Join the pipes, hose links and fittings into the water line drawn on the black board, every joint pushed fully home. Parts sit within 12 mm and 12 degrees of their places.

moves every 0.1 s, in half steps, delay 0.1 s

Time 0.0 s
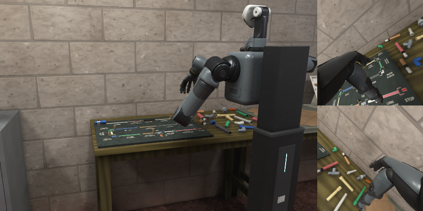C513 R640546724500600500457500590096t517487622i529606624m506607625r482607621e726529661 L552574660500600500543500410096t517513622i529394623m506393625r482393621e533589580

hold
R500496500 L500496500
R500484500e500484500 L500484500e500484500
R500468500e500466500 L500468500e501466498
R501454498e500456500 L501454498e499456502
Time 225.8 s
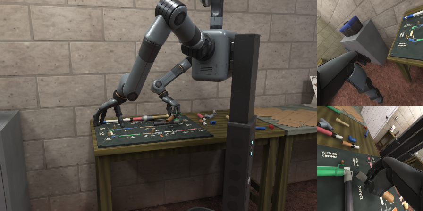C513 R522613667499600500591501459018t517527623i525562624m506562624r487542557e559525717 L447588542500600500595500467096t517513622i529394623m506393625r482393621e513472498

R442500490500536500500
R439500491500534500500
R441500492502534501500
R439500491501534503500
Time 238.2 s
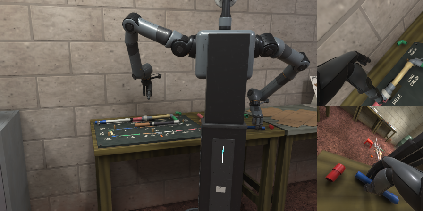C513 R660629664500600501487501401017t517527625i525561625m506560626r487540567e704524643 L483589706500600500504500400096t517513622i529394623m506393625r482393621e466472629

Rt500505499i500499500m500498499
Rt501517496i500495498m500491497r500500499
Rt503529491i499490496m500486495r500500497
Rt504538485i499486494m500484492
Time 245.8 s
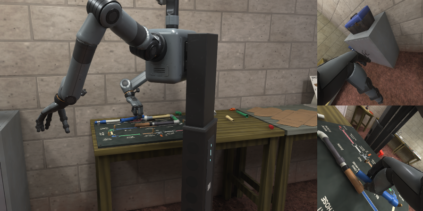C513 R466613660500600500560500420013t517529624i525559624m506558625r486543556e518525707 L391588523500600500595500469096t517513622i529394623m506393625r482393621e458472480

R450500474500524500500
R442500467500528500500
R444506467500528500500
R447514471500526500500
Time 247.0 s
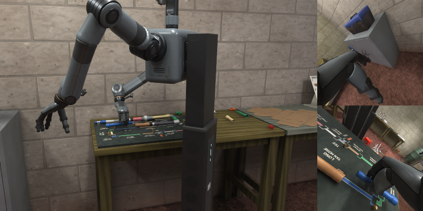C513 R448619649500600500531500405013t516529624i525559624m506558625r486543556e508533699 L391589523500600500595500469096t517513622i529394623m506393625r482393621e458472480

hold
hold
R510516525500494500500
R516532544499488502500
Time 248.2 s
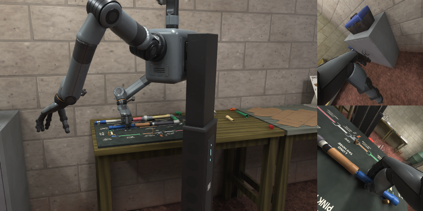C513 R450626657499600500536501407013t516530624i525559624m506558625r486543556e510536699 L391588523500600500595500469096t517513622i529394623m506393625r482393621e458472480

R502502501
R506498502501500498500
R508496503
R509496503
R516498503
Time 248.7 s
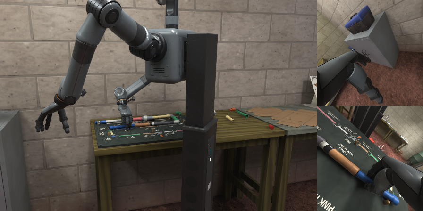C513 R451626657499600501536501407013t516530624i525559624m506558625r486543556e510535699 L391589523500600500595500469096t517513622i529394623m506393625r482393621e458472480

R518500504
R515502505t506534486i499485494
hold
hold
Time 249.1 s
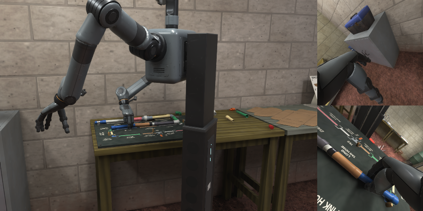C513 R454626658499600501536501407013t516529624i525559624m506559625r486543556e512534701 L391589523500600500595500469096t517513622i529394623m506393625r482393621e458472480

hold
R504500501500502500500
R511500504500504500500
R515500505
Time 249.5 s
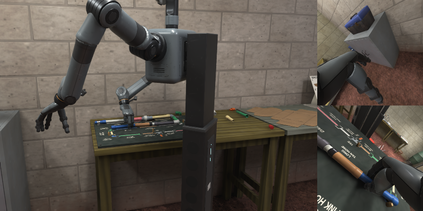C513 R454626658499600500536501407013t517529624i525559624m506558625r486543556e513534701 L391589523500600500595500469096t517513622i529394623m506393625r482393621e457472480

R513498505
hold
hold
hold
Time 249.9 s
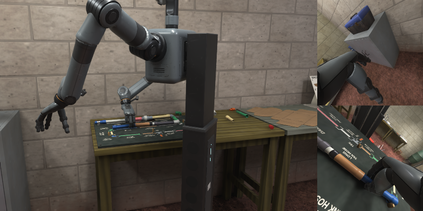C513 R456626659499600500534501406013t516530624i525559624m506559625r486543556e515534702 L391589523500600500595500469096t517513622i529394623m506393625r482393621e458472480

hold
R504502501t504526491i499488496m500487494
R502502501t501509498i500496499m500495498
Rt500499500i500501500m500501500
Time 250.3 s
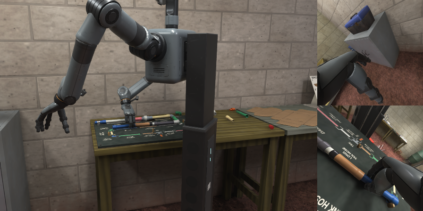C513 R456626659499600500534501406013t516529624i525559624m506559625r486543556e515534702 L391589523500600500595500469096t517513622i529394623m506393625r482393621e458472480

R501500503t500499500
Rt500499500i500501500m500501500
R502496501t500499500i500502500m500502500
R506474506500496500500t501496499i501506499m500507499r500499502
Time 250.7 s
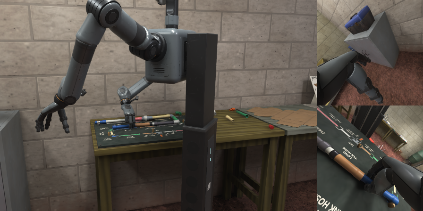C513 R456626659499600500534501406018t516527624i525561625m506561626r486543556e515534702 L391589523500600500595500469096t517513622i529394623m506393625r482393621e457472480

R514452515500492500500t501491499i501512500m500513499r500499505
R528448529500480500500t501488499i501515500m500515499r500499505
R544458543498470499500t500486500i502517501m500516500r500499505
R552476552499466497500t500490500i501512500m500512500r500499505
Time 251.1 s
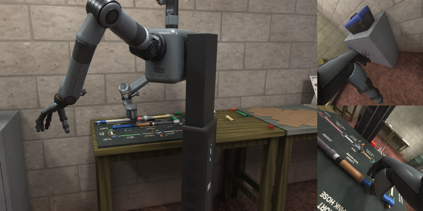C513 R459618663499600501542501409038t517519623i526573625m506573625r487542561e518528705 L391589523500600500595500469096t517513622i529394623m506393625r482393621e457472480

R553488555501464498500r500499504
R553496553500464500500r500499503
R552500552498464499500
R553500555499462497500
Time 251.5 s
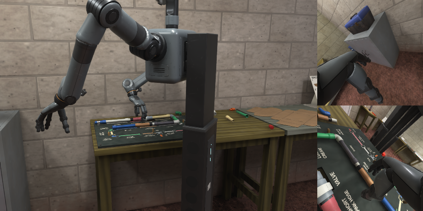C513 R471614674499600500565501424059t516509623i527585625m506585625r487540566e523522709 L391589523500600500595500469096t517513622i529394623m506393625r482393621e457472480

R553500555501464498500
R553500555500464500500
R555500555500464500500
R553500553501464498500
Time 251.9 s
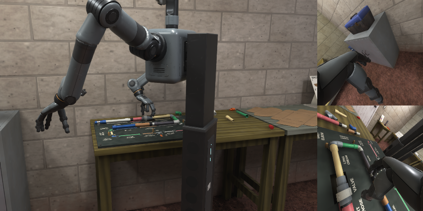C513 R483614686499600499583500445060t516509623i527585625m506585625r487540566e528517711 L391589523500600500595500469096t517513622i529394623m506393625r482393621e458472480

R553500553501464498500
R553498555500464500500
R553500555500464500500
R553500553500464500500
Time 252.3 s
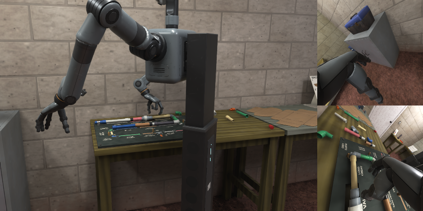C513 R494614698500600499595500470060t516509623i527585625m506585625r487540566e535512712 L391589523500600500595500469096t517513622i529394623m506393625r482393621e458472480

R553500553500464500500
R553500555501462498500
R553500553501462498500
R553500553500464500500
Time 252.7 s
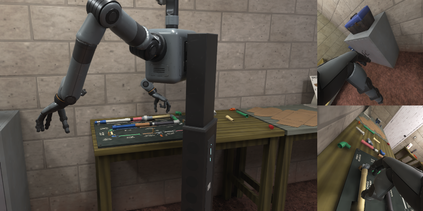C513 R506614711500600499600500499060t516509623i527585625m506585625r487540566e541506712 L391589523500600500595500469096t517513622i529394623m506393625r482393621e457472480

R555498555500464500500
R553498555500464500500
R553500553500464500500
R553500553500466500500
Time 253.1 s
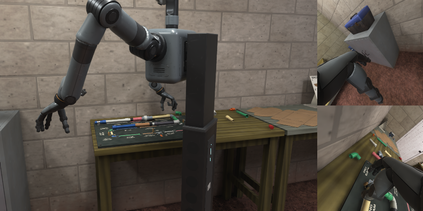C513 R518614723500600499596500527060t516509623i527585625m506585625r487540566e549500711 L391589523500600500595500469096t517513622i529394623m506393625r482393621e457472480

R553500553500464500500
R553500553500464500500
R553500553500464500500
R550498552502466501500
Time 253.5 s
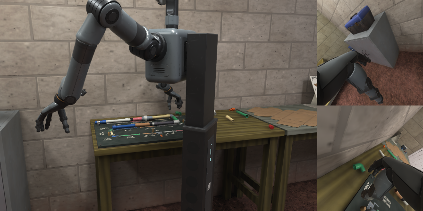C513 R530614735500600499585500552060t516509623i527585625m506585625r487540566e556494709 L391589523500600500595500469096t517513622i529394623m506393625r482393621e457472480

R547500546502468501500
R534506535500476500500
R522512523500486500500
R511510512500492500500
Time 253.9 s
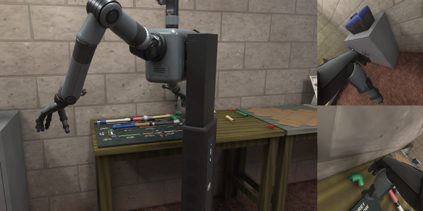C513 R540615745500600500571500571060t516509623i527585625m506585625r487540566e560490707 L391588523500600500595500469096t517513622i529394623m506393625r482393621e457472480

R504506506500496500500
R503504503
hold
hold
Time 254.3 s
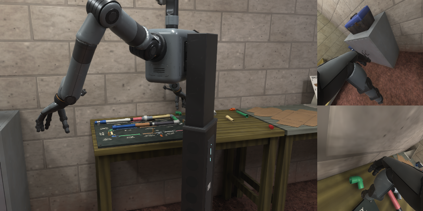C513 R541616747500600499568500573060t516509623i527585625m506585625r487540566e560491707 L391589523500600500595500469096t517513622i529394623m506393625r482393621e457472480

hold
R493514513502502501500t500506500i499495500m500495500
R487530525501502503500
R488540523501502503500t500506500i499495500m500495500e470532513
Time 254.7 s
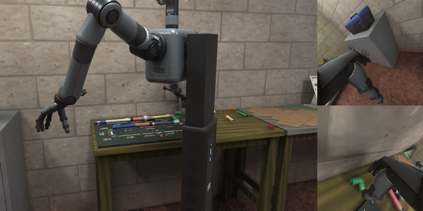C513 R540619749500600500569500573055t516511623i527582625m506583625r487540566e559492708 L391589523500600500595500469096t517513622i529394623m506393625r482393621e457472480

R494542517t500504500i500495500m500495500e473534512
R495536509t500504500i500495500m500495500
R502526501500502500500i500495500m500495500
R500516500t500504500i500495500m500495500
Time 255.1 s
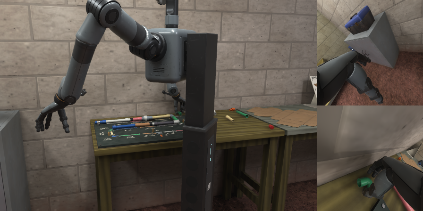C513 R539627752499600500569500572043t517517623i526576625m506576625r487540566e554500710 L391588523500600500595500469096t517513622i529394623m506393625r482393621e457472480

R500508500t500504500i500495500m500495500
Rt500504500i500495500m500495500
Rt500504500i500495500m500495500
R500500500t500504500i500495500m500495500
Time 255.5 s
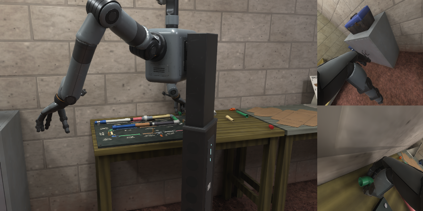C513 R539629752499600500570500572032t517521623i526570625m506570625r487540566e553502710 L391589523500600500595500469096t517513622i529394623m506393625r482393621e457472480

Rt500504500i500495500m500495500
Rt500504500i500495500m500495500
Rt500505500i500495500m500495500
Rt501500500i500500499m500495500
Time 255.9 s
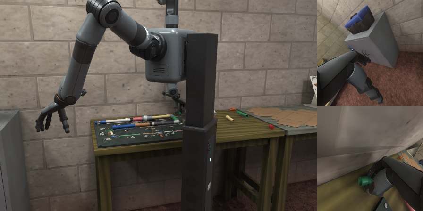C513 R539629752499600501570500572023t517525624i525565625m506564625r487540566e553502710 L391589523500600500595500469096t517513622i529394623m506393625r482393621e457472480

Rt501506499i500497499m500497499
Rt502519495i499491497m500493496r500500498
Rt503530490i499486496m500488494r500500497
Rt503532488i499484495m500487494r500500497
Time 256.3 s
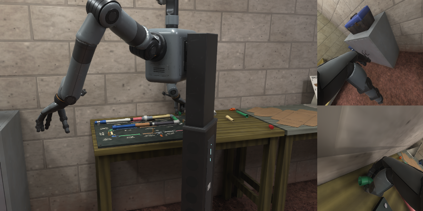C513 R539629752499600500570500572019t517527623i525563624m506561624r487540565e553502710 L391589523500600500595500469096t517513622i529394623m506393625r482393621e457472480

Rt503531488i499484495m500486494r500500497
R500496500t503528490i499485495m500487494r500500497
R497472497500498500500t502521493i499488496m500490496r500500497
R489446488500494500500r500500497
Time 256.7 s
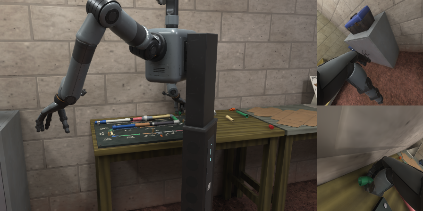C513 R539628752499600500569500572017t516528623i525562624m506561624r487540561e553502710 L391589523500600500595500469096t517513622i529394623m506393625r482393621e457472480

R472436465500484500500
R457438442500476500500t503524492r500501498
R442456429500470500500t503527490i499486495m500488494r500501498
R435476420500466500500t504529489i499484495m500487494
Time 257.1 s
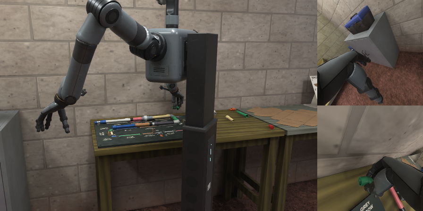C513 R532614743499600501559500581017t516528623i525563624m506561624r487541558e559491708 L391588523500600500595500469096t517513622i529394623m506393625r482393621e457472480

R430490416500464500500t504531488i499484494m500486494r500501499
R431498414498462499500t504528490i499485495m500488495
R431502414498462499500t503525491i499487495m500489495r500501499
R431502412500462500500t503522492i499489496m500491496r500501499
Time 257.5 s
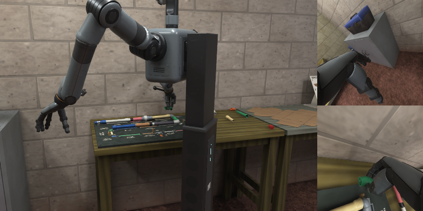C513 R517612724499600500534500594017t516528623i525562624m506561624r487542557e558491708 L391589523500600500595500469096t517513622i529394623m506393625r482393621e457472480

R431500412500462500500
R431500414500464500500e457534513
R433502415500464500500
R431500414500462500500
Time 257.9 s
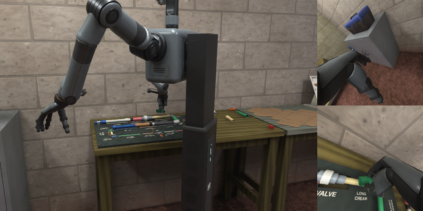C513 R502612704499600500506500600017t516528623i525562624m506561624r486543556e551497711 L391589523500600500595500469096t517513622i529394623m506393625r482393621e457472480

R431500414498462499500
R431500414497464501500
R433502413499464502500
R433502413500462500500
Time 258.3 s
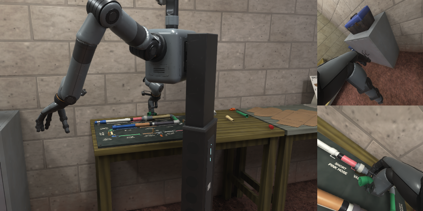C513 R487612685500600500477500597017t516528623i525562624m506561624r486543556e539507712 L391588523500600500595500469096t517513622i529394623m506393625r482393621e458472480

R431500414500462500500
R431500414500464500500
R433500415500464500500e424534482
R433500415498462499500
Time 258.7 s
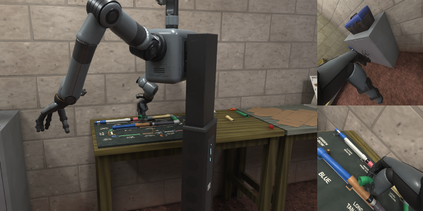C513 R471613665500600500451500587017t516528623i525562624m506561624r486543556e524518710 L391588523500600500595500469096t517513622i529394623m506393625r482393621e458472480

R433500415497462501500t503524492i499488496m500490496
R433500413499462502500
R431500412500462500500t503527490i499486495m500489495
R431500414500464500500t504530489i499485495m500487495
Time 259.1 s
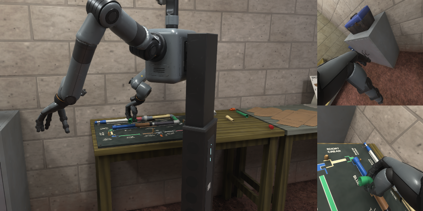C513 R457613646500600500427500569017t516528623i525562624m506561624r486543556e508524704 L391589523500600500595500469096t517513622i529394623m506393625r482393621e457472480

R433500415499464502500t504531488i499484494m500487494
R433500415499462502500
R433502415498462499500
R434510415498464499500
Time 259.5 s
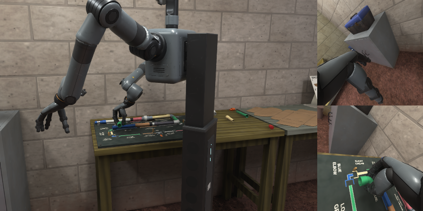C513 R442613627500600501411500546017t516528623i525562624m506561624r486543556e493527694 L391589523500600500595500469096t517513622i529394623m506393625r482393621e457472480

R442528424499468502500e459522447
R450544438499472502500e471528450
R469548461498482499500e485526463
R488546485498492499500
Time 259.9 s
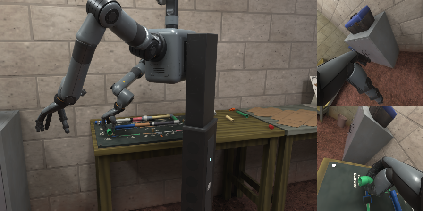C513 R429620611500600501403500524017t516528623i525562624m506561624r486543556e483531682 L391589523500600500595500469096t517513622i529394623m506393625r482393621e457472480

R499532497
R500514500499500502500
R500504500t503525492i499487496m500490496
Rt503522493i499489496m500491496
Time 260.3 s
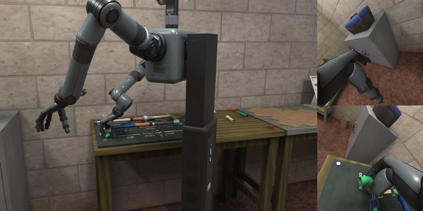C513 R428625610500600500402500522017t516528623i525562624m506561624r486543556e482535678 L391588523500600500595500469096t517513622i529394623m506393625r482393621e457472480

hold
hold
Rt502512497i500494498m500495498
Rt500501500i500500501m500499500
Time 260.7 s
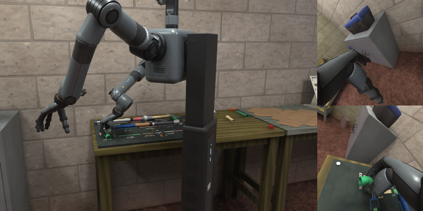C513 R428625610500600500402500522017t516528623i525562624m506561624r486543556e482535678 L391589523500600500595500469096t517513622i529394623m506393625r482393621e457472480

Rt500499500i500501500m500501500
Rt500499500i500501500m500501500
Rt500499499i500502499m500502499
Rt500498500i500503500m500503500
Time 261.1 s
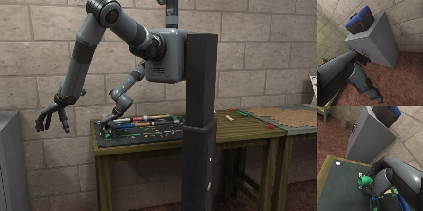C513 R428625610500600500402500522022t516525624i525564625m506563625r486543556e482535678 L391589523500600500595500469096t517513622i529394623m506393625r482393621e457472480

Rt500493500i501509500m500511500r500499504
Rt500487500i501513500m500515500r500499505
Rt500486500i501515500m500516500r500500506
R500500500t500491500r500499505
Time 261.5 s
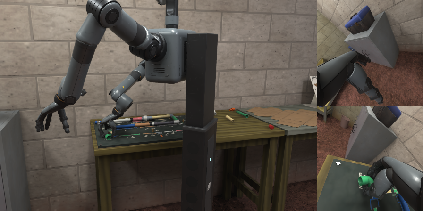C513 R428625610500600500402500522043t516516623i526575624m506576625r487542560e482535678 L391589523500600500595500469096t517513622i529394623m506393625r482393621e457472480

Rt501497500r500499505
Rr500499504
hold
hold
